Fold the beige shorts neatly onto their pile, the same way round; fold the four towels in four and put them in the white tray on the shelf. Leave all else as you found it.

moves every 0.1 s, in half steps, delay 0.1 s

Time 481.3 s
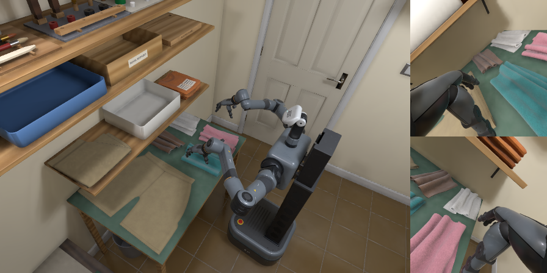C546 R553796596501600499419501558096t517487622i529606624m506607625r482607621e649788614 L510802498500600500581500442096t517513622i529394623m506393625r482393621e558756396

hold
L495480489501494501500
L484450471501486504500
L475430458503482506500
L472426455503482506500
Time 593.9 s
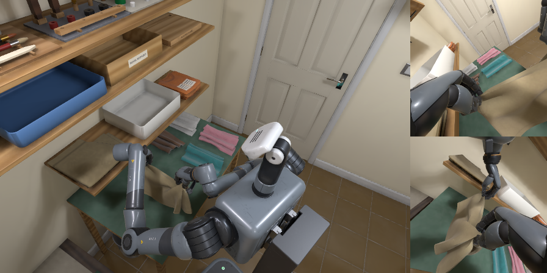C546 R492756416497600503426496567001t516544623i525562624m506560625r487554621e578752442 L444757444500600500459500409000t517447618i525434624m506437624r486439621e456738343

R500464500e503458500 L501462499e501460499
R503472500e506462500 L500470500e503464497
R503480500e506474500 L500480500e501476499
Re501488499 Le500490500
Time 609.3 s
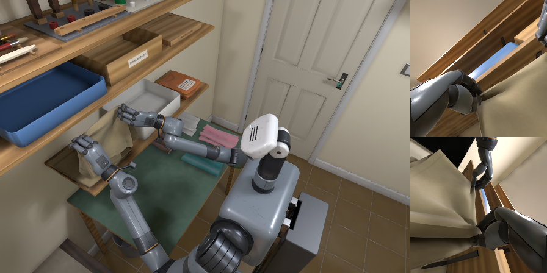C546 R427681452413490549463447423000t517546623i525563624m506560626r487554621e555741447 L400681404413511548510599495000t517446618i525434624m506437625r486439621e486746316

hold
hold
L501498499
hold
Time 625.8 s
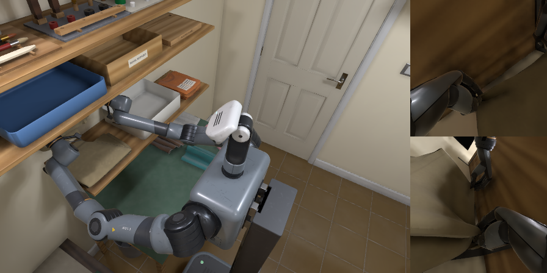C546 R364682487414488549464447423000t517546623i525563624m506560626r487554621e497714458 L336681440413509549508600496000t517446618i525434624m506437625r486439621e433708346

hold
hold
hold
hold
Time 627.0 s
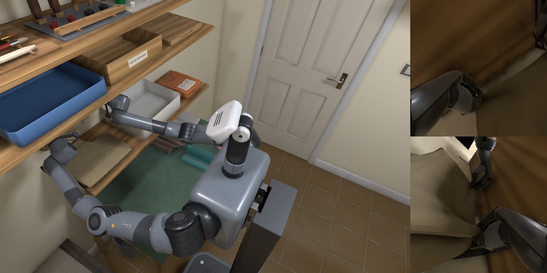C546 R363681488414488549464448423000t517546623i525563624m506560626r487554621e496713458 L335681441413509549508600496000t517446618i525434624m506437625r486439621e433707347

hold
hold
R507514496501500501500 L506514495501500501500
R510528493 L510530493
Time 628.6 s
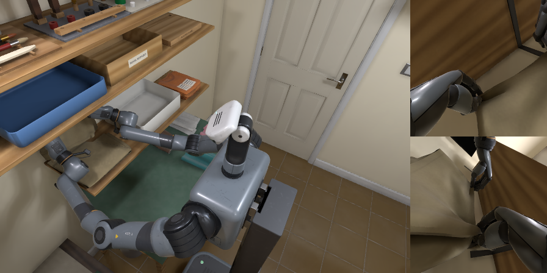C546 R371703483414487549465447423000t517546623i525563624m506560626r487554621e505728453 L343703436413507549506600497000t517446618i525434624m506437624r486439621e437719340

R526524487496500493500 L525524485499500496500
R523524487496500493500 L523524487e519530482
R514512492 L514514492
R506504497 L506504497500500500500
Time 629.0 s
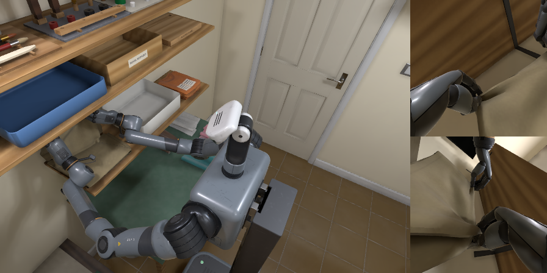C546 R376709481413492549462447424000t517546623i525563624m506560626r487554621e511733453 L348709433413510549508600495000t517446618i525434624m506437624r486439621e440725335

hold
hold
hold
hold
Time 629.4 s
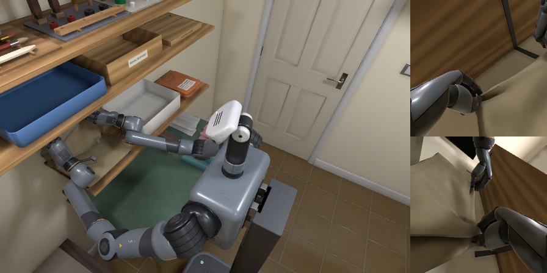C546 R376710481413493549462447424000t517546623i525563624m506560626r487554621e512734453 L349710433413510549509600495000t517446618i525434624m506437624r486439621e441726335

R501498499
hold
hold
hold
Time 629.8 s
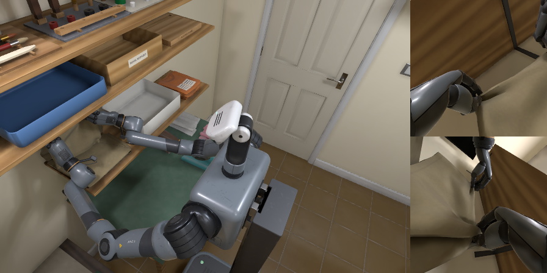C546 R376710480413493549462447424000t517546623i525563624m506560626r487554621e512734452 L349709433413510549509600495000t517446618i525434624m506437624r486439621e441726335

hold
L501500499
hold
hold
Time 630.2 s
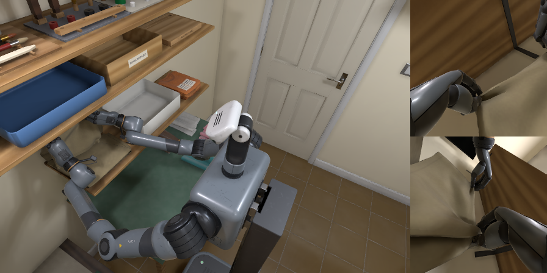C546 R376710480413493549462447424000t517546623i525563624m506560626r487554621e512734452 L349710433413510549509600495000t517446618i525434624m506437624r486439621e441726335

hold
R503500500 L501500499499500499500
R511502495497500494500 L510502493496500496500
R520504489493500490500 L520504489496500493500
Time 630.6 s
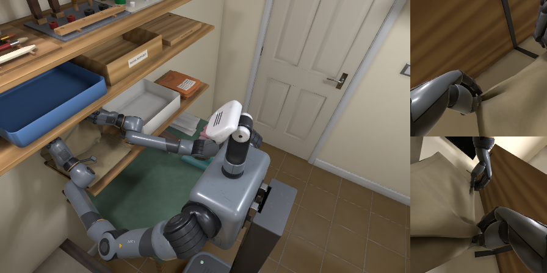C546 R376710480413493549462447424000t517546623i525563624m506560626r487554621e512734452 L349710433414510549509599495000t517446618i525434624m506437624r486439621e441726335

R527506485492500488500 L525506485495500491500
R527506485493500487500 L527506485495500491500
R525508485493500487500 L525508485495500491500
R523510487493500487500 L523510487495500491500
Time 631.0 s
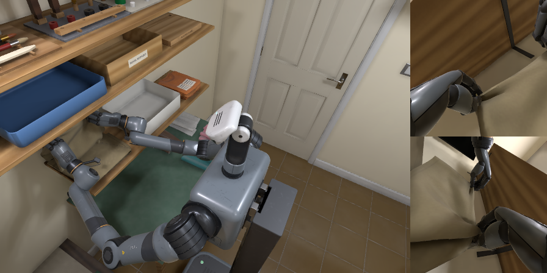C546 R381712478413503549457447427000t517546623i525563624m506560626r487554621e518737455 L353712430415518549515598491000t517446618i525434624m506437624r486439621e445731330

R523512487492500486500 L523512487495498491500
R524510488491500487500 L523512487495498491500
R526510487492500488500 L525512485495500491500
R525512485493500487500 L525512485495500491500
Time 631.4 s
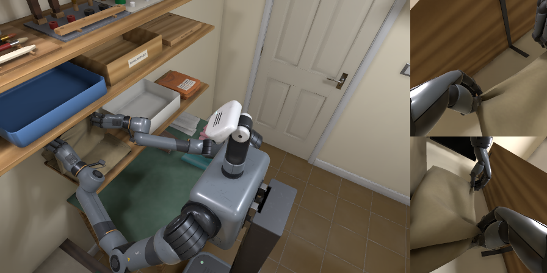C546 R386715475414515549452447430000t517546623i525563624m506560626r487554621e524738459 L358715427416526547522597487000t517446618i525434624m506437624r486439621e450737327

R525512485493500487500 L525512485496500490500
R525512485493500487500 L525514485496500490500
R524516488492500486500 L525516485495500491500
R524516488492500486500 L524516488496498493500
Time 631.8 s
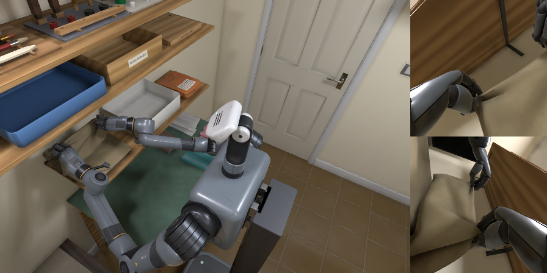C546 R391718472416525548446449433000t517546623i525563624m506560626r487554621e530738463 L363718424418534547529594483000t517446618i525434624m506437624r486439621e458743326

R525516485492500486500 L523518487496498493500
R525518485493500487500 L525518485495500491500
R523518487492500488500e521496511 L525520485495500491500
R525518485491500487500e519496512 L525520485495500491500e538518503
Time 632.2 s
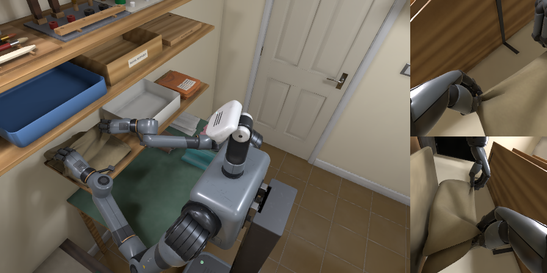C546 R396722469419537546441451436000t517546623i525563624m506560626r487554621e535736467 L369722422420540545535591480000t517447618i525434624m506437624r486439621e466747326

R525518485493500487500e519496512 L525520485495500491500
R526520487493500487500e519496512 L525520485495500491500
R526520487493500490500e520498506 L526520487495498491500
R525522485495500491500e521502502 L526524487496498493500
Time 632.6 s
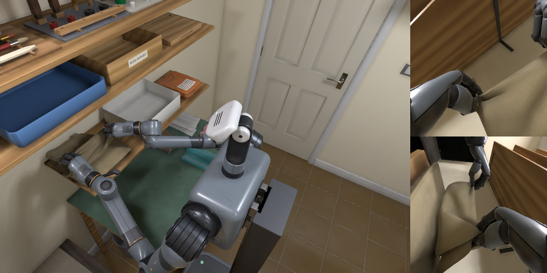C546 R402727466423547544437453439000t517546623i525563624m506560626r487554621e539735470 L374727418423547543541588476000t517447618i525434624m506437624r486439621e473750325

R525524485496500493500e521504499 L525524485496500493500
R525524485496500493500e521506499 L525524485496500493500
R526524487496500493500e523506498 L526526484495500491500
R527526485496500493500e523504498 L526526484495500491500
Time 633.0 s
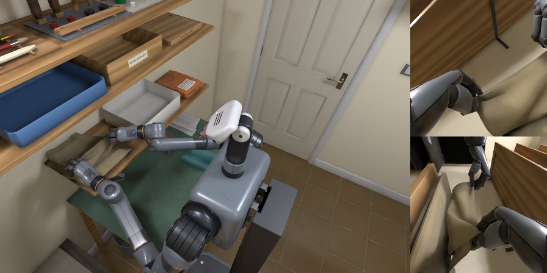C546 R407732463426553542434455440000t517546623i525563624m506560626r487554621e544736469 L379732415426553541546585474000t517447618i525434624m506437625r486439621e477752321

R527526485497500491500e523504498 L527526485496500493500
R525524485496500493500 L526526487496500493500
R516516491497500494500 L514516492
hold
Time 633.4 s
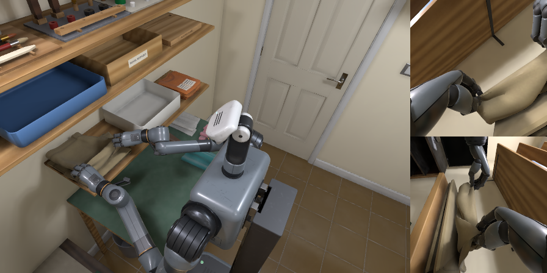C546 R413738460429558540432457441000t517546623i525563624m506560626r487554621e548738469 L385738412429558540551581471000t517447618i525434624m506437624r486439621e481753316

L500500500
hold
hold
hold
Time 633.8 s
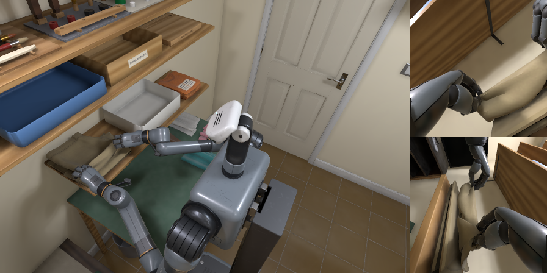C546 R413739459430559540431457442000t517546623i525563624m506560625r487554621e549737469 L385739412430559539551581471000t517447618i525434624m506437624r486439621e482753316

R503500500
R500502500 L500500500
hold
hold
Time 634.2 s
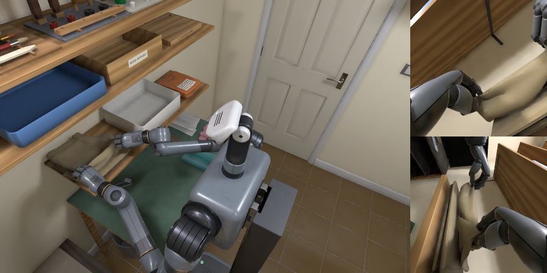C546 R413739460430559540431457442000t517546623i525563624m506560625r487554621e549738469 L386739412430559539551581471000t517447618i525434624m506437624r486439621e481753316

hold
hold
R509504497497500497500 L506506497500500497500
R516512496495500494500 L511514495499500496500
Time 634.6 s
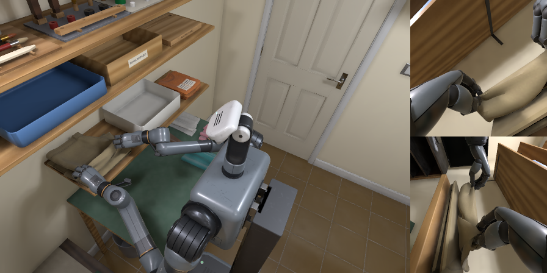C546 R413739459430559540431457442000t517546623i525563624m506560625r487554621e549738469 L386739412430559539551581471000t517447618i525434624m506437624r486439621e481753316

R519516494495500491500 L516518493
R519516494495500491500 L516518493497500497500
R517514495496500493500 L516518493499500496500
R517514495495500491500 L514518492499500496500
